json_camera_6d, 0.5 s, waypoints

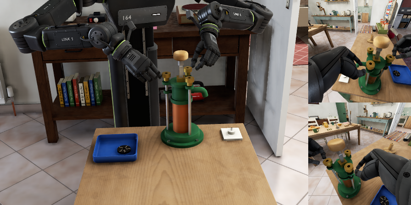R 11 -78 1159, 61 54 59, 46 36 -81, 0, tips 14 33 102, 15 45 102, 5 37 61, -8 34 55, -18 33 49. L 131 -115 1218, -53 84 7, -47 -36 81, 5, tips 13 -26 104, 13 -51 105, 6 -37 62, -9 -34 55, -18 -33 50. Base. Camera 649, -4 -90 -43
{"right": {"position": [0.011, -0.078, 1.159], "rotation": [0.647, -0.762, 0.027, 0.463, 0.365, -0.808], "gripper": 0.000, "thumb": [0.014, 0.033, 0.102], "index": [0.015, 0.045, 0.102], "middle": [0.005, 0.037, 0.061], "ring": [-0.008, 0.034, 0.055], "little": [-0.018, 0.033, 0.049]}, "left": {"position": [0.131, -0.115, 1.218], "rotation": [-0.708, -0.398, -0.584, -0.465, -0.359, 0.809], "gripper": 0.005, "thumb": [0.013, -0.026, 0.104], "index": [0.013, -0.051, 0.105], "middle": [0.006, -0.037, 0.062], "ring": [-0.009, -0.034, 0.055], "little": [-0.018, -0.033, 0.050]}, "base": [0.000, 0.000, 0.000]}

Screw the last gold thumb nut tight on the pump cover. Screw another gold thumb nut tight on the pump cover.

{"right": {"position": [0.059, -0.087, 1.173], "rotation": [0.647, -0.762, 0.027, 0.463, 0.365, -0.808], "gripper": 0.009, "thumb": [0.013, 0.024, 0.105], "index": [0.012, 0.055, 0.105], "middle": [0.005, 0.036, 0.062], "ring": [-0.008, 0.034, 0.055], "little": [-0.018, 0.033, 0.050]}, "left": {"position": [0.083, -0.107, 1.206], "rotation": [-0.708, -0.398, -0.584, -0.465, -0.359, 0.809], "gripper": 0.010, "thumb": [0.012, -0.023, 0.105], "index": [0.012, -0.055, 0.106], "middle": [0.006, -0.037, 0.063], "ring": [-0.009, -0.033, 0.055], "little": [-0.017, -0.033, 0.050]}, "base": [0.000, 0.000, 0.000]}
